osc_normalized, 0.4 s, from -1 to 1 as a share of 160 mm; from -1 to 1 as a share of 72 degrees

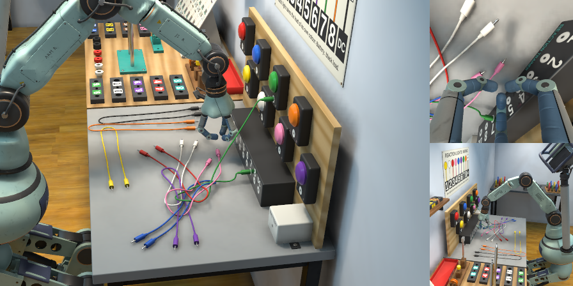R 545 24 65, 13 0 -99, 99 2 13, 15, tips 0 -15 133, 13 8 132, -14 8 133. Base. Camera 202 -1495 988, 18 84 -52, 98 -19 4

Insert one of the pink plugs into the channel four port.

[-0.022, 0.006, 0.022, -0.005, 0.001, 0.284, 0.78, 0.000, 0.000, 0.000, 0.000, 0.000, 0.000, 0.000, 0.000, 0.000, 0.000, 0.000, 0.000]
